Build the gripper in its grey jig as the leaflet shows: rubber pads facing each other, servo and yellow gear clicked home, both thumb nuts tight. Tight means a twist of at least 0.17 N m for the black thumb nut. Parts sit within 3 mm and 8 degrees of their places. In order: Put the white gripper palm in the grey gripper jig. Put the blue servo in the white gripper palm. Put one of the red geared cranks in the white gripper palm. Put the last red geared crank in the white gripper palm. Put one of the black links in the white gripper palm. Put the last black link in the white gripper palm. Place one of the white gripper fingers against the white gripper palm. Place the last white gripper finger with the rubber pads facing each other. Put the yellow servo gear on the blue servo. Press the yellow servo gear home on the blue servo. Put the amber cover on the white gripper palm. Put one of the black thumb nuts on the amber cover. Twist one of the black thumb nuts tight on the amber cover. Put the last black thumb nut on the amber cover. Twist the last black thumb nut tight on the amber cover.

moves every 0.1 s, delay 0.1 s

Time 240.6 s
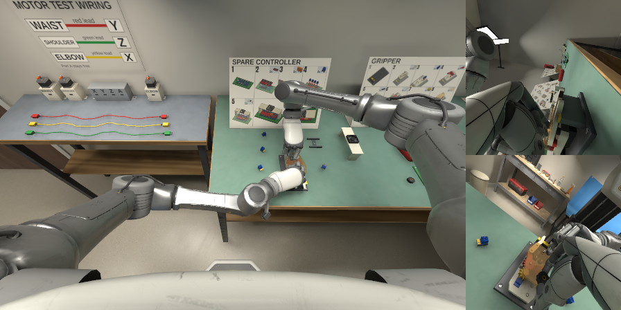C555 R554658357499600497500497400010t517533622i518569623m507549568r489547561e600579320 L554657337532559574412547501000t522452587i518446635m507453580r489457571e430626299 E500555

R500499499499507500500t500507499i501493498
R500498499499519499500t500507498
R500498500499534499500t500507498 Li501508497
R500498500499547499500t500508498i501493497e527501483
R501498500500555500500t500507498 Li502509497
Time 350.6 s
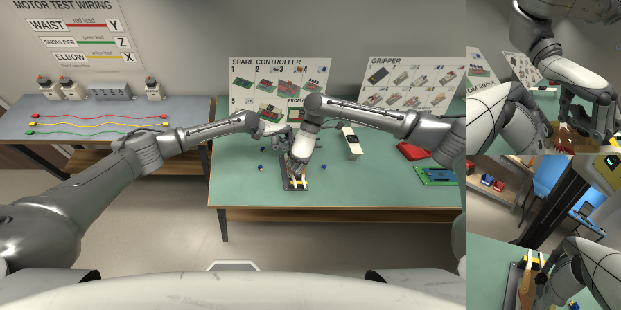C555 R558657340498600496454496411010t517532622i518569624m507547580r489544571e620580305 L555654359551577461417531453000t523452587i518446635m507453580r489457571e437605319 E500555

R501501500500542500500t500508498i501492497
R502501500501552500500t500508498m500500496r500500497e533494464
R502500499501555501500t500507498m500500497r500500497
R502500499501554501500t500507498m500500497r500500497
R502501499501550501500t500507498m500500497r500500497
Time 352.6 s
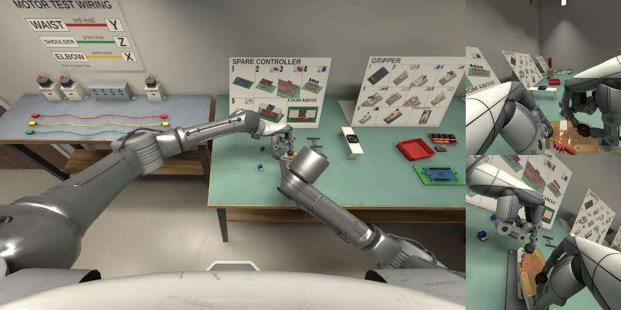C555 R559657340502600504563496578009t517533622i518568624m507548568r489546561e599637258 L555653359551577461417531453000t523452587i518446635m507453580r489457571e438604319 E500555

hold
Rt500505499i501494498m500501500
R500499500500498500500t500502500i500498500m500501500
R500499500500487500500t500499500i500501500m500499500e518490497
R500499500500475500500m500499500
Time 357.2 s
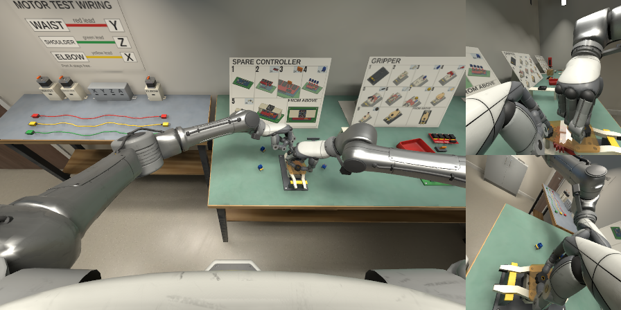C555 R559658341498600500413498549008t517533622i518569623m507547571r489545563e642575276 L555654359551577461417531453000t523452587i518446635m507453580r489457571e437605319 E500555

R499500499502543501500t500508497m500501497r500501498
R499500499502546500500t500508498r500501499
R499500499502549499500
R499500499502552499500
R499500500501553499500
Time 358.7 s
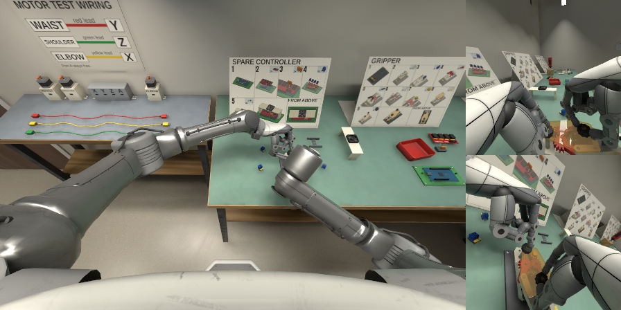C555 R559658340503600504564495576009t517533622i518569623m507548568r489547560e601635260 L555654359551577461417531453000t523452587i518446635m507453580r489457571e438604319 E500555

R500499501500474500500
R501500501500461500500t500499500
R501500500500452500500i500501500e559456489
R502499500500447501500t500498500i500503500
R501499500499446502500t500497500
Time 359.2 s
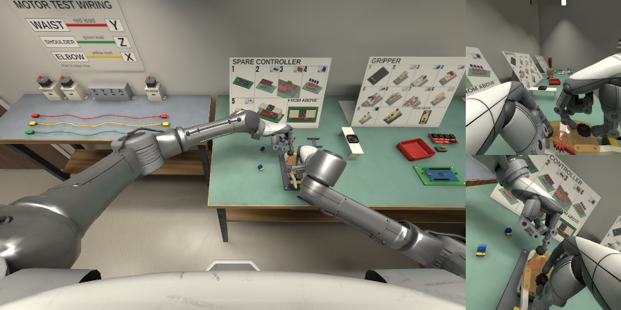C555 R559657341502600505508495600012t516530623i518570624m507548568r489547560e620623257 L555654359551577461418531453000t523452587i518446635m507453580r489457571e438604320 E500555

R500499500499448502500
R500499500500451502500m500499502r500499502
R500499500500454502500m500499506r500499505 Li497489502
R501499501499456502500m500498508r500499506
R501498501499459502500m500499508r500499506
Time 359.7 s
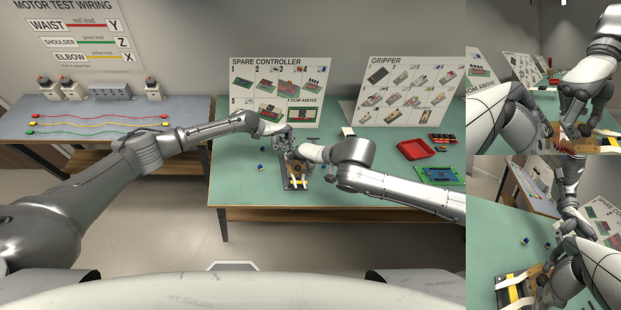C555 R558658341498600503422497563016t516528623i518573624m507547573r489545565e642585268 L554654359551577461417531453000t523452587i518446635m507453580r489457571e437604320 E500555

R501498502499460501500t500501500m500500506r500499505
R501498501499460500500m500501504r500498504
R500498501499460500500r500499503
R498497500498456501500
R497498499498451501500
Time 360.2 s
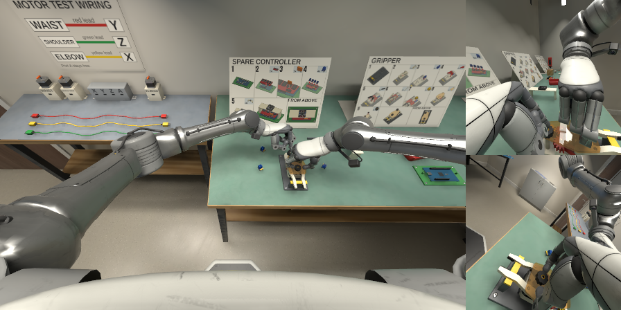C555 R559658341497600501400497494015t516528623i518573624m507547580r489543571e638569287 L554654359551577461417531453000t523452587i518446635m507453580r489457571e437604319 E500555

R497498499498447500500i499500500
R497498500498446500500
R497499500498453499500
R498499499498463499500
R499499499499478499500
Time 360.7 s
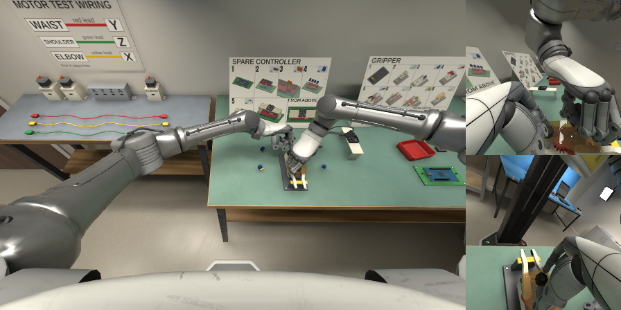C555 R559657340497600498434496425015t516528623i517573624m507547580r489544571e626574301 L555654358551577461417531453000t523452587i518446635m507453580r489457571e437604319 E500555

Re491500509
hold
hold
Rt500502500i500498500
Rt501506500i501495500
R500500500500502500500
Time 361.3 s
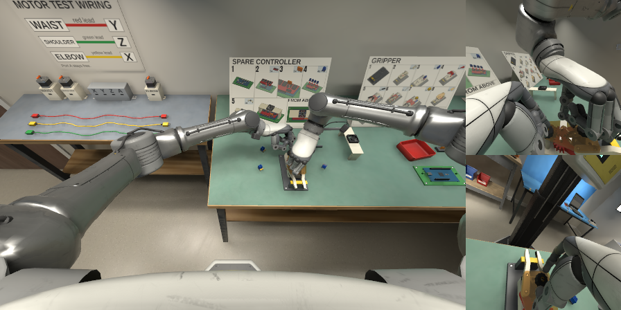C555 R558657340498600497444496417014t516529623i518572624m507547580r489544571e622575305 L555654359551577461417531453000t523452587i518446635m507453580r489457571e437604319 E500555

R500500500500505500500t501506500i501495500
R500500500500515500500t500502499i500498499
R500501500500527500500t500504498i500496498m500500499r500500499
R501501499500540500500t501507497i501493497m500500496r500500497e524494475
R501500499500549500500t501509497i501492497
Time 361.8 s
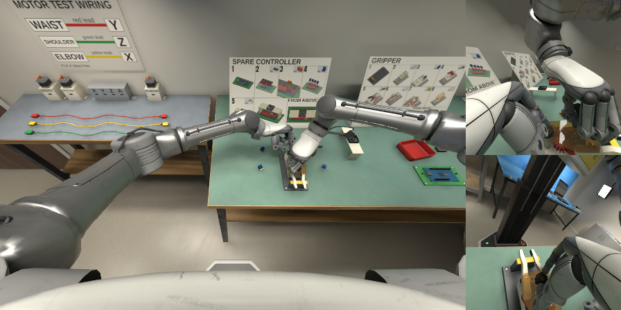C555 R558657340497600497423496436009t517533622i518569623m507547579r489544571e626574301 L555654358551577461417531453000t523452587i518446635m507453580r489457571e437604319 E500555

R501500500501551500500t500508498m500500497r500500497
R501501500501549501500t500508498m500500497r500500497
R501501500501545501500t500507498m500500497r500500497
R501501499501541501500t500507498m500500497r500501497
R500501499501540501500t500507498m500500497r500501497e514520464
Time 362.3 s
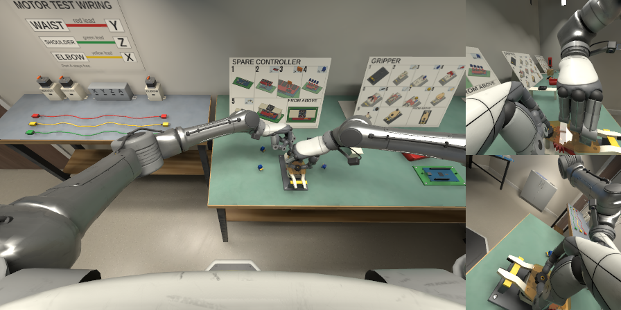C555 R559658341498600500403498524008t517534622i518569623m507547573r489544565e641569282 L555654359551577461417531453000t523452587i518446635m507453580r489457571e438605319 E500555

R499500498502540501500
R499501498502541501500t500507498m500500497r500501497e502557453
R499501499502543500500
R499501499502546500500
R499501499502549500500t500508498m500501498r500501498
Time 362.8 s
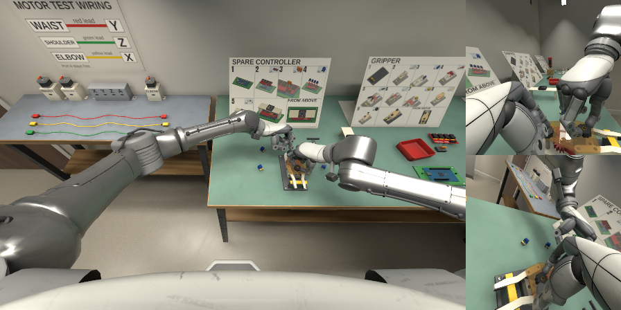C555 R559658341498600502439497579008t517533622i518568623m507547569r489545561e642589265 L554654359551577461417531453000t523452587i518446635m507453580r489457571e437605319 E500555

R499501500501552499500
R499501500501554499500
R499501500501555499500e442561504
R499501499501553498500
R499501499500545498500
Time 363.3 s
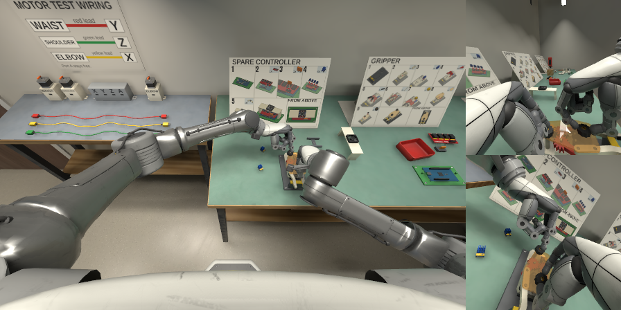C555 R559657341500600504536496593009t517533622i518568623m507548568r489546560e615627258 L555654359551577462418531453000t523452587i518446635m507453580r489457571e438604320 E500555

R499501499499535498500
R499501500499521498500
R499501500
R500501500500502499500
R500501500
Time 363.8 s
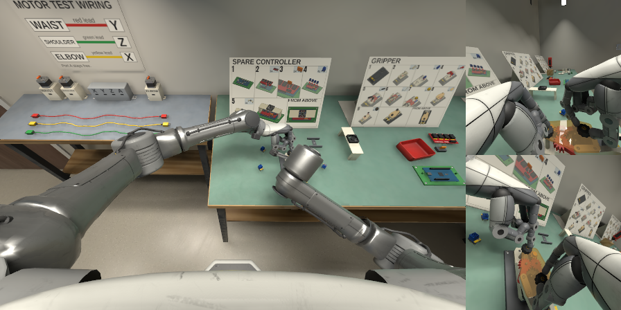C555 R559657340503600504565496576009t517533622i518568623m507548568r489546560e602635261 L555654359551577461418531453000t523452587i518446635m507453580r489457571e438605319 E500555

Rt500507498i501495498
R500500500t500503499i500498499
R500499500500498500500t500499500i500501500e504497503
R500499501500488500500e517490500
R500500501500476500500t500499500 Li498490502
R501500500500462500500t500499500i500501500
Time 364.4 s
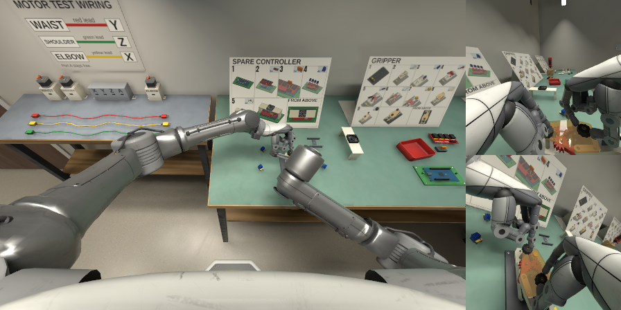C555 R559657341503600504556495583011t516531622i518569623m507548568r489546560e609631260 L555654359551577461418531453000t523452587i518446635m507453580r489457571e438604319 E500555

R501500500500451500500t500498500i500502500e560454488
R501500500500445501500t500497500i500503500
R501499500499442501500
R500498500499444502500t500499500 Li497490502
R500498501500449502500m500499505r500498505
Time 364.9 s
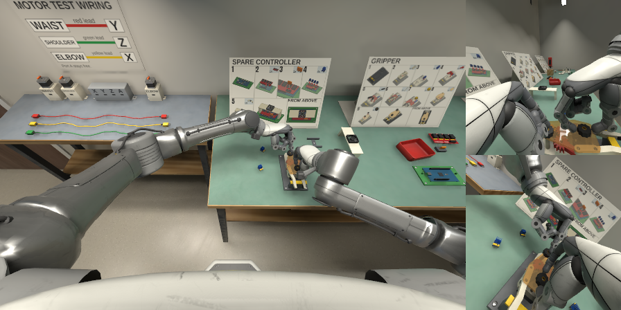C555 R559658341501600504468497595016t516528622i518572623m507548568r489546560e636603259 L554654359551577461417531453000t523452587i518446635m507453580r489457571e437605319 E500555

R499498501500452502500m500498508
R500498501499454502500i499501500m500498508r500499506
R501498501499457502500m500500507r500499506
R502498502499460502500r500499506
R501498502499460501500m500501503
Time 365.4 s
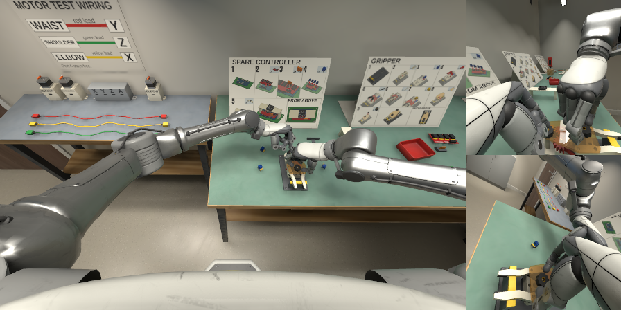C555 R559658341498600503408497540015t516528622i517573623m507546578r489544568e642571279 L554654359551577461417531453000t523452587i518446635m507453580r489457571e437605319 E500555

R499498501499458500500
R496497499498454500500r500500501
R496497499498448500500
R497498500498443500500
R497499500498441500500
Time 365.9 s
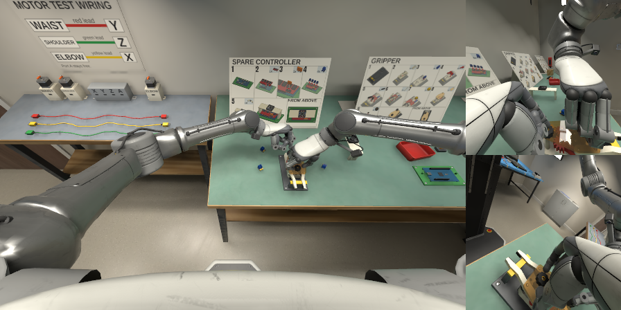C555 R559658341497600500405497469016t516528622i517573623m507547579r489543571e634570292 L554654359551577461417531453000t523452587i518446635m507453580r489457571e437604319 E500555

R497499500498446500500e461508540
R498499500498456499500
R499498500499471498500
R499499499500486499500
R500500499500496499500m500500501
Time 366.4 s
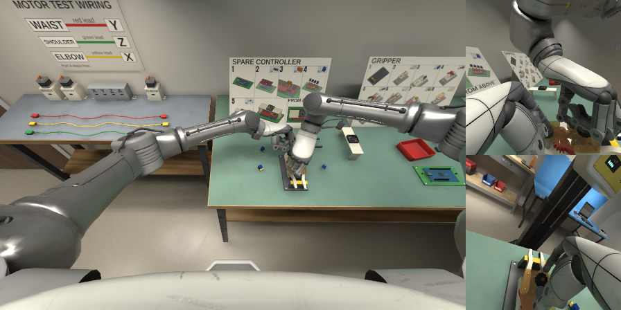C555 R559657340498600496462496408016t516528622i517573623m507547579r489543571e619574308 L555654358551577461417531453000t523452587i518446635m507453580r489457571e438604319 E500555

hold
hold
Rt500503500i500497500
Rt501505500i501496500
R499500500500502500500i501496500
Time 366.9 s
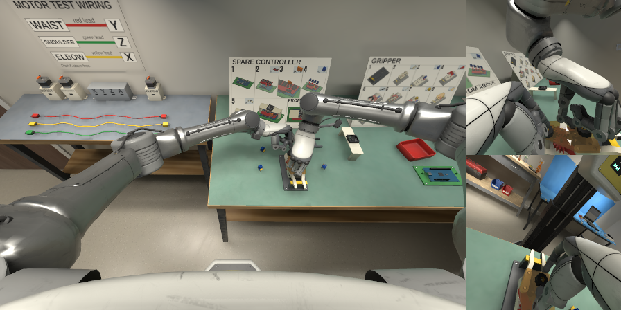C555 R559657340499600496463496407012t516530622i518571623m507547580r489543571e618574309 L555654359551577461417531453000t523452587i518446635m507453580r489457571e437604319 E500555

R499500500500505500500t501505500i501496500
R500500500500515500500t500499500i500496500
R500500500500527500500t500503499i500498499m500500499
R501500500500541500500t500506498i500496498m500500497r500500498e525495477
R501500500500550501500t501509497i501494497m500500496r500500497
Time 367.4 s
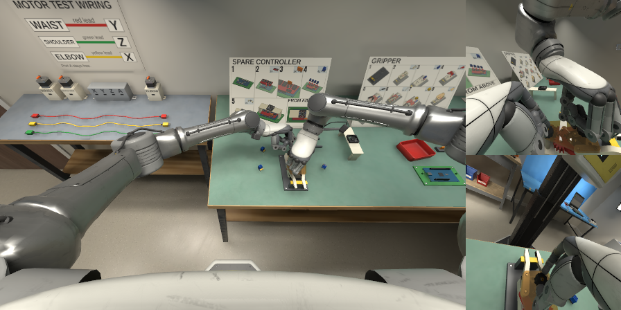C555 R558657340498600497431497428009t517532622i518568623m507547579r489543571e625573303 L555654358551577461418531453000t523452587i518446635m507453580r489457571e437604319 E500555

R502500499501554501500t501508498r500500497
R502500499501554501500t501508498i501494498m500500497r500500497
R502500499501550501500t501508498m500500497r500500497e526487466
R501501499501546501500t500507498m500500497r500500497
R501501499501542501500t500507498m500500497r500501497
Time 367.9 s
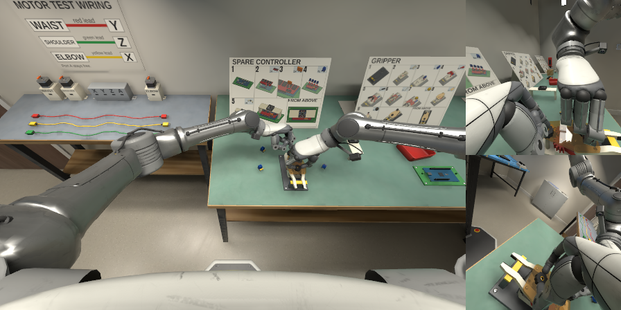C555 R559658341498600500401498511007t517534622i518569623m507547574r489543566e639567286 L554654359551577461417531453000t523452587i518446635m507453580r489457571e437605319 E500555

R500501498501539501500e514521465
R498501497501539501500t500506499i501493498m500500497r500501497
R498501497502541501500t500503499i500497499m500500497e503561452
R499501497502537501500
R499502498502530500500t500505499i500498500m500501501r500501501
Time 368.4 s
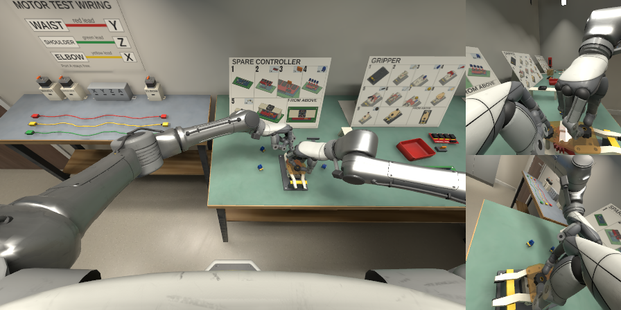C555 R559657341497600502426497568008t517533622i518567622m507547570r489545562e643580270 L554654359551577461417531453000t523452587i518447635m507453580r489457571e437604319 E500555

R499502500502519500500
hold
R500503500
hold
Rt500504499m500499501r500499501
Rt500502500i500499500r500500501
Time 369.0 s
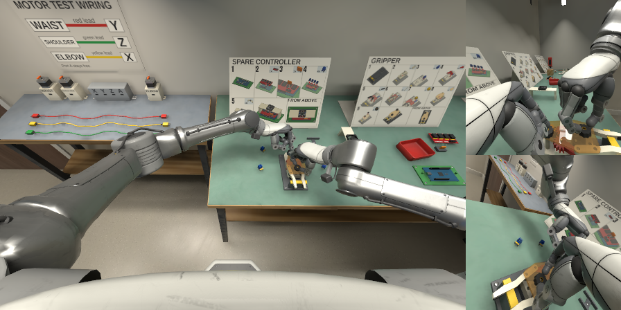C555 R559657341497600504443495582008t517533622i518567622m507548572r489545564e641593262 L554654359551577462418531453000t523452587i518446635m507453580r489457571e437604320 E500555

R499502500499499499500t500499500i500501500m500500499r500500499
R499502500499490499500m500501499r500501499
R499502500500479500500t500499500 Li498491502
R499502499500468500500t500499500i500502500
R500501500499461500500t500497500i500503500
R501499502499460500500t499497500i499503500e495446546
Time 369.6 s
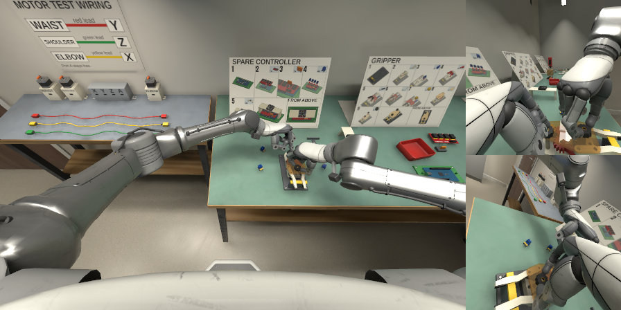C555 R558658341497600503418496558011t517531622i518570622m507548571r489546563e643577274 L554654359551577462417531453000t523452587i518446635m507453580r489457571e437604320 E500555

R501498503500462500500
R499498500499460500500
R498497499499456500500
R497496500498458501500i500499500
R497498500498463501500
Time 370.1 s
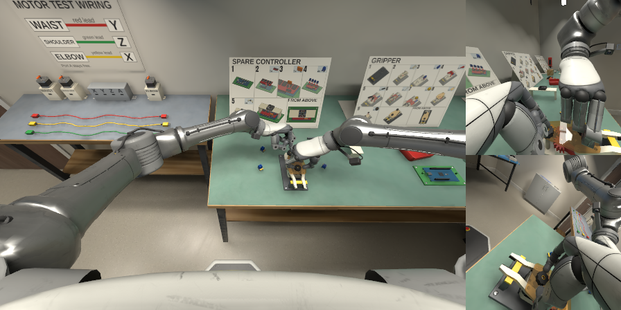C555 R559657341496600501401497488015t516528622i518572623m507548571r489546563e636568290 L554653359551577461418531453000t523452587i518446635m507453580r489457571e437604319 E500555

R498499500499475500500i500500501m500499504r500499503
R499499500499488499500i500501501m500499506r500499505
Rm500500506r500499505 Li497491501
Ri500501500m499500505r500499505
Ri499500500m499500504r500499504
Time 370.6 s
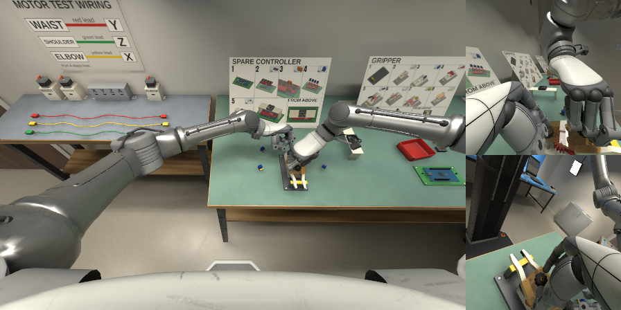C555 R559657341496600498409496460015t516528622i518572624m507548577r489545568e632570295 L555653359551577461417531453000t523452587i518446635m507453580r489457571e437604319 E500555

R499500500500511500500t500503500i500496500
R499501500500527500500t501504500
R500501499500528500500i501495500e514493482 Li497490502
R500500498500516501500t501504501i501495500
Rt500500501i500498499
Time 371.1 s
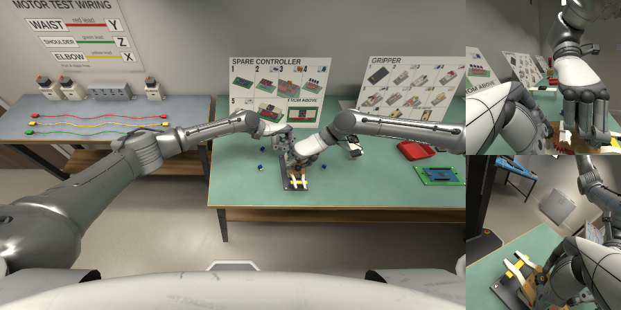C555 R558657341496600499401496488011t517531622i518570624m506547580r489544571e636568290 L554654359551577462417531453000t523452587i518446635m507453580r489457571e437604319 E500555

R500500500500502500500t501511497i502489495m500500498r500500498
R500500500501503500500t502521492i504480489m500500496r500500497 Li497490502
R500500499501505500500t503526489i505475486r500500497
R500501498500514500500t502524490m500500497r500500497
R501502497500526499500t503526489m501500497r500500497
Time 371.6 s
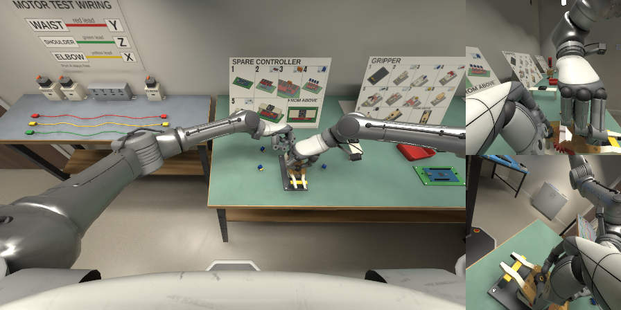C555 R559657341496600500400496496007t517533622i520567622m506547576r489544568e638567287 L555654359551577461417531453000t523452587i518447635m507453580r489457571e437604319 E500555

R501502497500533499500t503526489i504477488m501500497r500500497 Li497489502
R500502496500526501500t503526489m500500497r500501497
R499502496500515502500t503526488m500500497r500501497
R499502496500507501500t503526488m500500497r500501497
R499502496500503500500t503526488m500500497r500501497
